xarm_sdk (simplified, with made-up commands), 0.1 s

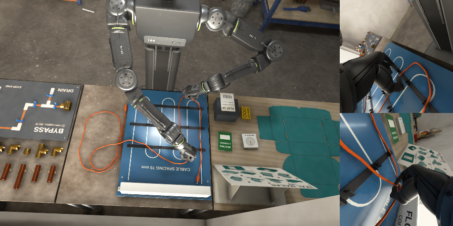R 604 154 49, 50 0 -86, 0 100 0, 0, tips 16 31 91, 16 44 92, 5 37 53, -8 36 47, -18 35 43. L 275 157 97, 13 -4 -99, 26 97 0, 12, tips 14 -22 91, 14 -57 92, 5 -36 63, -8 -34 55, -18 -33 50. Base. Camera 914 -16 1137, -46 6 -89, -3 100 9
right.set_servo_cartesian([604.2, 153.8, 49.2, 180.0, 30.3, -179.9])
right.set_gripper_position(0)
right.move_thumb(15.6, 30.9, 91.2)
right.move_index(16.2, 44.2, 92.2)
right.move_middle(5.2, 37.3, 53.0)
right.move_ring(-8.2, 35.9, 46.9)
right.move_little(-18.5, 35.4, 43.0)
left.set_servo_cartesian([275.3, 156.8, 96.7, -179.9, 7.7, 165.1])
left.set_gripper_position(129)
left.move_thumb(14.2, -21.7, 90.7)
left.move_index(14.3, -57.0, 91.7)
left.move_middle(5.0, -36.1, 62.7)
left.move_ring(-8.4, -33.7, 55.2)
left.move_little(-18.0, -33.2, 49.5)
base.move(0.0, 0.0, 0.0)

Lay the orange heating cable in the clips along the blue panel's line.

right.set_servo_cartesian([603.8, 153.8, 49.3, 180.0, 30.3, -179.9])
right.set_gripper_position(6)
right.move_thumb(16.0, 41.5, 85.3)
right.move_index(17.7, 34.3, 86.4)
right.move_middle(5.2, 37.3, 52.9)
right.move_ring(-8.2, 36.0, 46.6)
right.move_little(-18.1, 34.6, 43.0)
left.set_servo_cartesian([271.1, 131.0, 78.5, -179.4, 8.3, 163.9])
left.move_thumb(14.2, -21.6, 90.8)
left.move_index(13.9, -56.7, 91.4)
left.move_middle(5.0, -36.3, 62.0)
left.move_ring(-8.4, -33.7, 55.7)
left.move_little(-17.7, -33.2, 49.1)
base.move(0.1, 0.0, 0.0)
